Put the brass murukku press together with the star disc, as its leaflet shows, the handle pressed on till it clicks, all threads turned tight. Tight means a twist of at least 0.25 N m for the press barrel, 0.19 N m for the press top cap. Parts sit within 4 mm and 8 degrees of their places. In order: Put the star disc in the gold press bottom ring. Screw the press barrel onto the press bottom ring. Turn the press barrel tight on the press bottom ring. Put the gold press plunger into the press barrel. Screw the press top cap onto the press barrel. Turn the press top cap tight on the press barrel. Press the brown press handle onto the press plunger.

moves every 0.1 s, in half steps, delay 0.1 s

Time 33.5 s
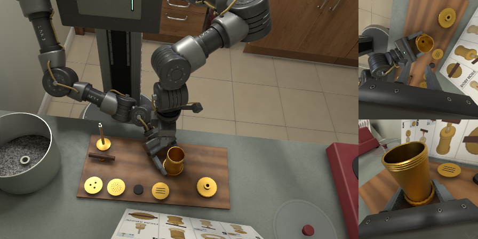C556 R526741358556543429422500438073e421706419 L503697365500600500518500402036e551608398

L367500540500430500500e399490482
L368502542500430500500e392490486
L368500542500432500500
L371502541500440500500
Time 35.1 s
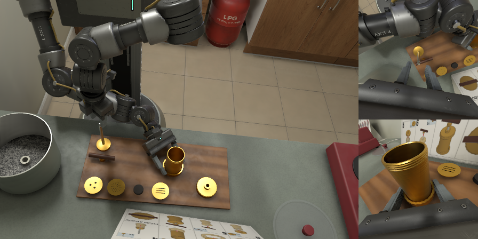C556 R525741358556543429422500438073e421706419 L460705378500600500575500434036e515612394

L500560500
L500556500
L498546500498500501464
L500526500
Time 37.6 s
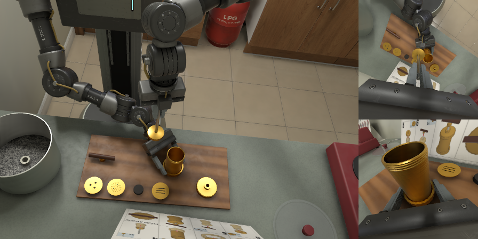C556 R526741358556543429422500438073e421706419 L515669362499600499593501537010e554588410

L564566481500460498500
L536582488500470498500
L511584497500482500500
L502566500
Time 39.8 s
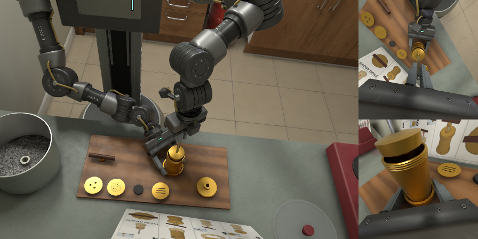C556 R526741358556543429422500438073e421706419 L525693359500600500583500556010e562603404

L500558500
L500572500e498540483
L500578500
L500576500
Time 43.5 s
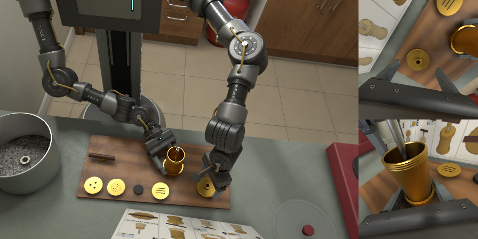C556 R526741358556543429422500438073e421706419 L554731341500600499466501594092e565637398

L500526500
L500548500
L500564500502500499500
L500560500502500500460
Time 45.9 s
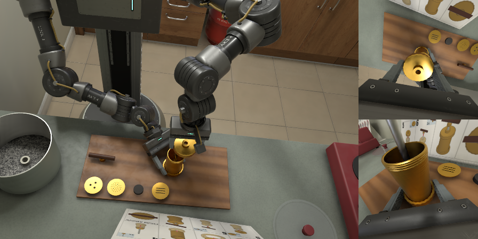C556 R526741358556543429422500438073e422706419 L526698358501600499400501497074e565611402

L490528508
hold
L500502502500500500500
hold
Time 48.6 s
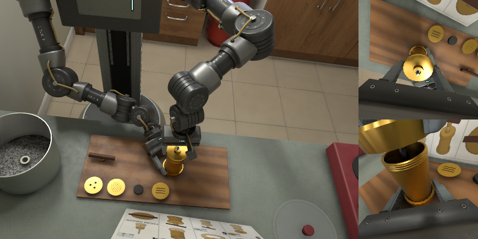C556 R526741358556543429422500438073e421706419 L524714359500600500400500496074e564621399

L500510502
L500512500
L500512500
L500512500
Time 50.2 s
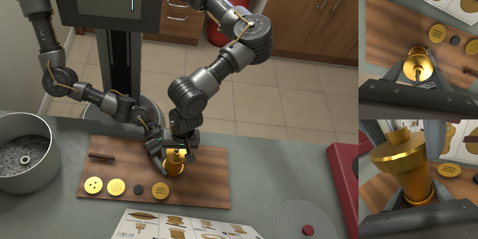C556 R526741358556543429422500438073e421706419 L524718359500600500400500508073e564624399

L500498500500600500500
L500498500500616500500e486476499
L500498500500624500500
L500498500500626498500
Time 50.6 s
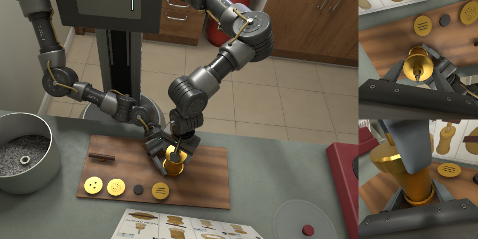C556 R526741358556543429422500438073e421706419 L524718359499600500425499566073e563620399

L500500502500624498500e494496499
L500498500500624500500
L500498500500624500500e502502500
L500498500500626500500
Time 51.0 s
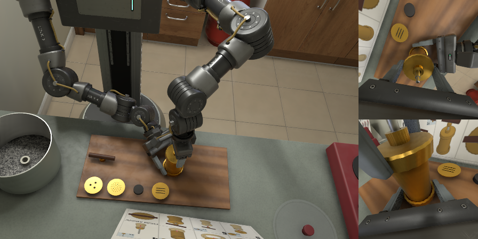C556 R526741358556543429422500438073e421706419 L524718359500600500508500600073e562619399

L500500502500628500500e502502500
L500498502500626500500
L500498502500626500500e502502500
L500498502500626500500
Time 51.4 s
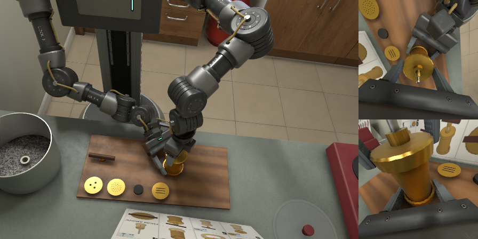C556 R526741358556543429422500438073e421706419 L524718359500600500579500561073e562619399

L500498502500626498500e500508498
L500498500500624498500
L500498500500626498500e500500500
L500498500500626500500
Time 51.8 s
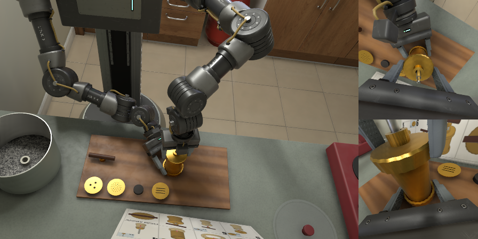C556 R526741358556543429422500438073e421706419 L524718359500600500600500495073e562620399

L500498500500628500500e500500500
L500498500500626498500
L500498500500626500500e498500500
L500498500500626500500e502502500
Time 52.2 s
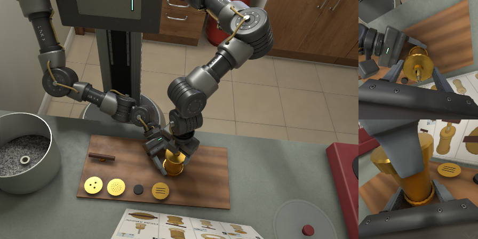C556 R526741357556543429422500438073e421706419 L524719359500600501555501417073e561619398

L500498500500626500500
L500498500500626500500e504502501
L500498502500624500500
L500498502500622500500
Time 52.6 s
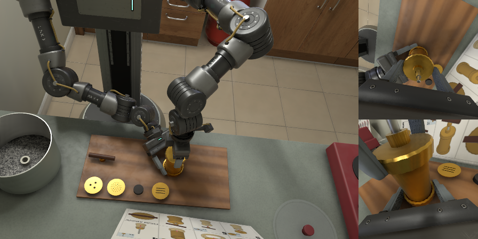C556 R526741357556543429422500438073e421706419 L524719359500600500486500401073e561620398

L500498500500602500500
L500498500500578500500
L500498500500544500500
hold
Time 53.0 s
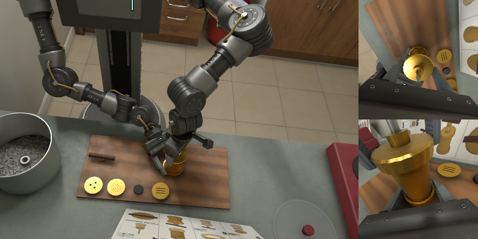C556 R526741357556543429422500438073e422706419 L524719359500600500436500423073e560617398

L500498502500504500500
hold
hold
L500500500500500500511
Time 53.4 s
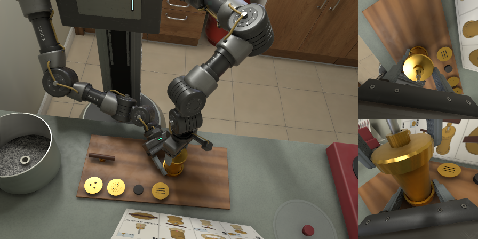C556 R526741357556543429422500438073e421706419 L524719359500600500435500424073e560617399

hold
hold
hold
L500498502500484500500
L500498502500454500500
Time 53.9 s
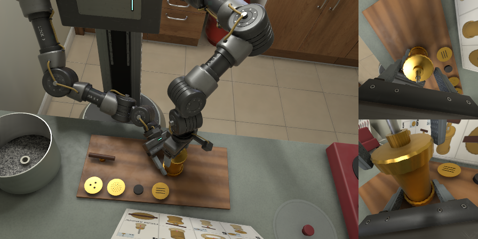C556 R526741357556543429422500438073e421706419 L524719359500600500435500424084e560617398

L500500502500420500500
L500500502500398500500
L498500500500386500500
L498498500500382500500
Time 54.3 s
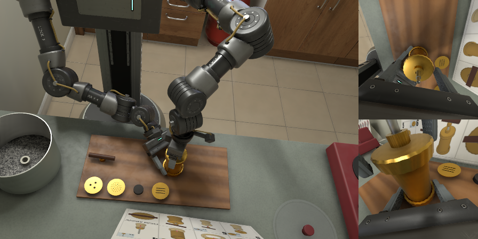C556 R526741357556543429422500438073e421706419 L524719359500600500482500402084e562621398

L500498500500378500500e508518500
L500500502500378500500
L500500502500380500500
L498500501500380500500
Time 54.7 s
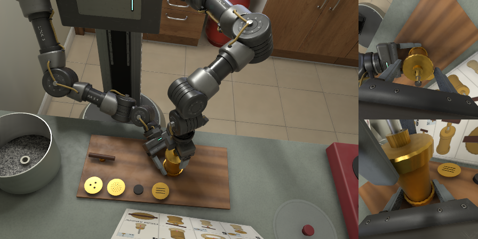C556 R526741357556543429422500438073e421706419 L524719359500600500557500418084e564625398

L500498502500378500500e504516499
L500498502500380498500e500500500
L500498500500380498500
L498500500500380500500e500502500
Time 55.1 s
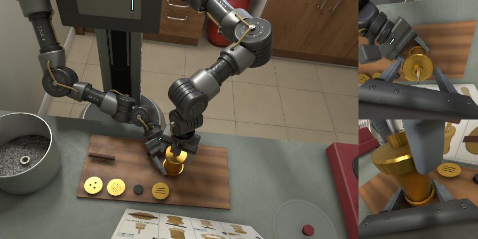C556 R526741357556543429422500438073e421706419 L524719359500600500600500493084e565627398

L500500500500378500500e500498500
L500500500500380500500
L500498502500380500500e498498500
L500500502500380500500
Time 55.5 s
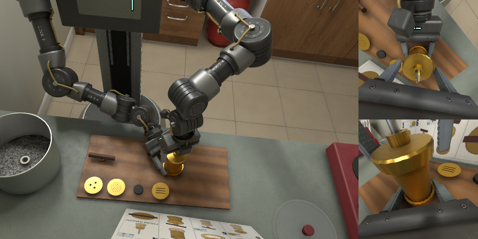C556 R526741358556543429422500438073e421706419 L524719359500600500581500559084e565627398

L500498500500380498500e496494499
L500500502500380498500e498496500
L500498500500392498500
L500500502500412500500
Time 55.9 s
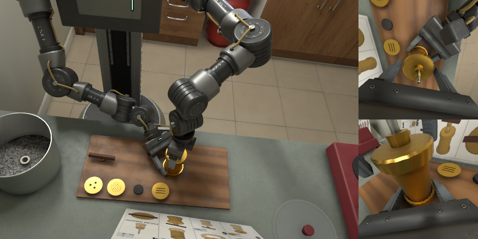C556 R526741358556543429422500438073e421706419 L524719359500600500516500599084e565627398

L500500500500442500500
hold
L498498501500492500500
hold
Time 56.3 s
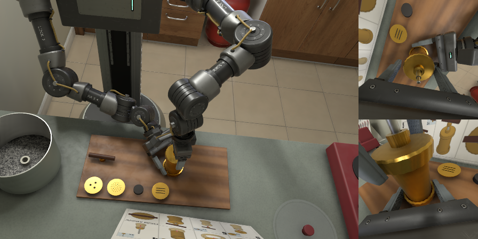C556 R526741358556543429422500438073e421706419 L524719359500600500482500598084e565628398

L500500502500500500460
L500500500500500500460
L500500500500500500460
L500498500500500500490
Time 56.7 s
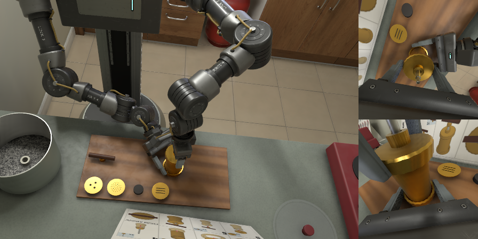C556 R526741358556543429422500438073e421706419 L524719359500600501482499598074e565628398

L500498500500516500490
L500498500500546500490e498484501
L500498500500578500500
L498500500500604500500
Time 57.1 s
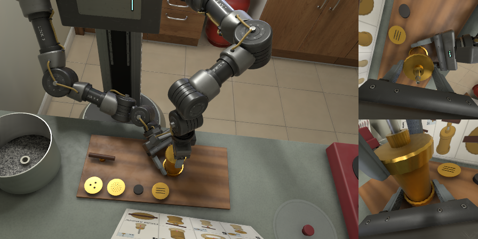C556 R526741358556543429422500438073e421706419 L524719359500600501507499600073e565626398

L498500500500614500500
L500500502500620500500
L500498502500620500500e490476500
L500500502500622500500
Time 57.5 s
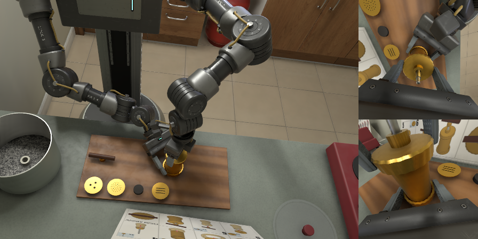C556 R526741358556543429422500438073e421706419 L524719359500600500574500567073e563623398

L500500500500622500500
L500498502500622500500
L500498502500620500500e496490501
L500498502500620500500
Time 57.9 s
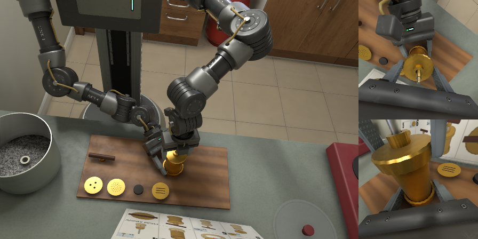C556 R526741358556543429422500438073e422706419 L524719359500600500600500494073e562620398

R500500500 L500500500500620500500e502502500
L500500500500620500500e504502501
L500500500500620500500e504510499
L502498500502620500500
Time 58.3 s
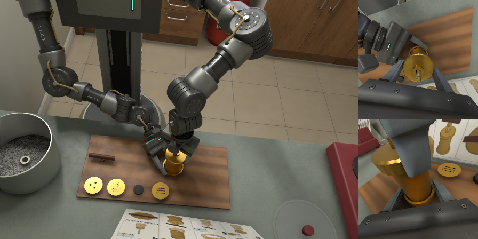C556 R526741358556543429422500438073e422706419 L524719359500600500573500432073e562620398

L502498500502620500500e502502500
L502500500500622500500
L500500500500620500500e502502500
L500500500500622500500
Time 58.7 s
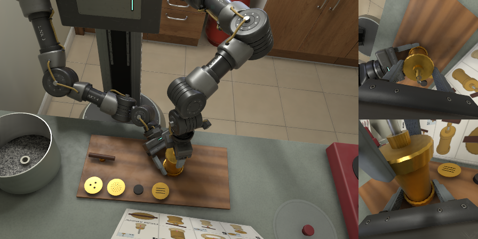C556 R526741358556543429422500438073e422706419 L524719359500600500493500400073e562620398

L500500500502608500500
L500498500500588500500
L500498500500558500500
hold
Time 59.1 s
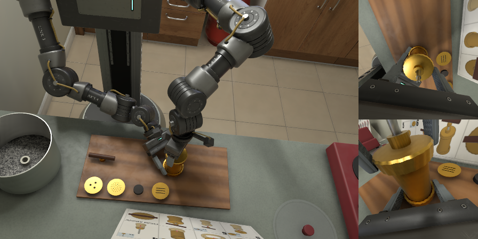C556 R526741358556543429422500438073e422706419 L524719359500600500438500422073e561618399

hold
hold
L500498500500500498511
hold
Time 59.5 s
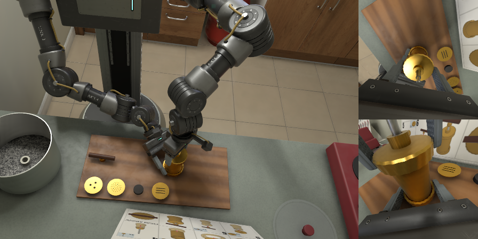C556 R526741358557543429422500438073e422706419 L524719359500600500435500424076e560618398

hold
hold
L500500500500496500500
L500500500500468500500
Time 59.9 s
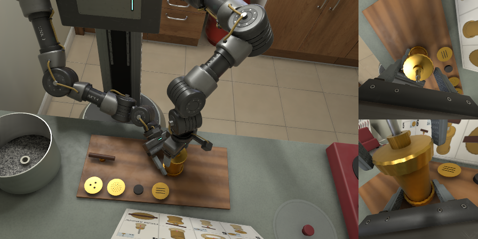C556 R526741358557543429422500438073e422706419 L524719359500600500437500423084e560617398

L500500500500436500500
L500500502500406500500
L500500502500388500500
L500500500500380500500
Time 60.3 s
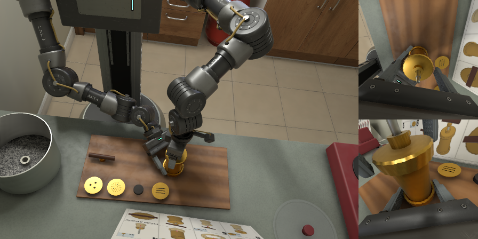C556 R526741358557543429422500438073e422706419 L524719359500600500483500401084e562621398

L500500500500376500500
L500500500500376500500
L500500502500376500500
L500500500500378500500
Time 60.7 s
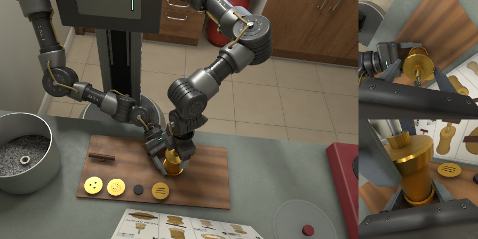C556 R526741358557543429422500438073e422706419 L524719359500600500568500427084e564626398

L500500500500376500500e506508501
L500500500500378500500e498500500
L500498500500376498500e498496500
L498500501500378498500e498496500
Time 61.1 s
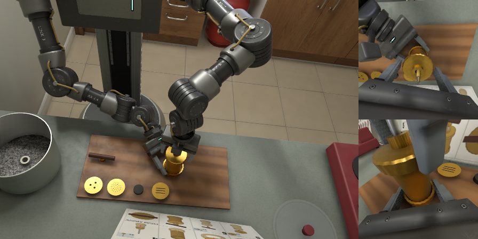C556 R526741358557543429422500438073e422706419 L524719359500600500600500499084e565627398

L500500500500376500500
L500500500500378500500e498496500
L500500500500380500500
L500498500500398498500
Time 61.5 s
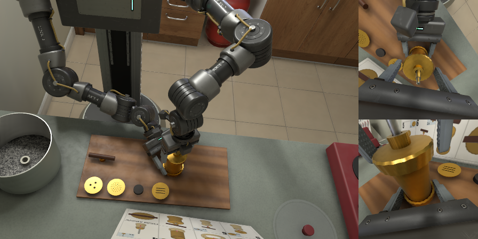C556 R526741358556543429422500438073e422706419 L524719359500600500572500570084e565627398

L500500502500424500500e504508501
L500500500500456500500
hold
hold
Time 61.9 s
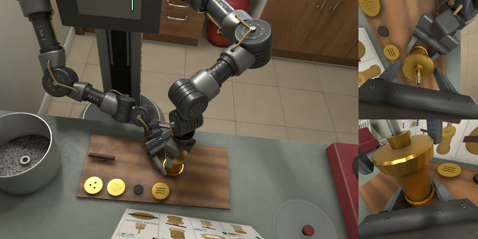C556 R526741358556543429422500438073e422706419 L524719359500600500550500587084e565628398

L500500500500500500460
L500500500500500500460
L500500500500500500460
L500500500500502500490
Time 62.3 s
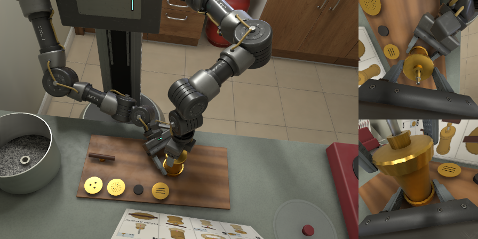C556 R526741358556543429422500438073e422706419 L524719359500600500550500587074e565628398

L500500500500506500490
L500500500500530500490
L500500500500558500500
L500500500500586500500
